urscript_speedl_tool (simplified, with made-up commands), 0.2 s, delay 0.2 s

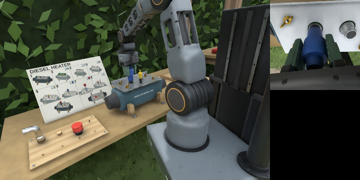R -46 235 791, 0 100 0, 72 0 69, 38. Base. Camera 429, -3 40 92, 100 8 0

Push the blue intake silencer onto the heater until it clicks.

speedl(in_tool([-0.001, -0.002, 0.026, 0.00, 0.00, 0.00]), a=5)
rq_move(254)
set_base([0.000, 0.000, 0.00])
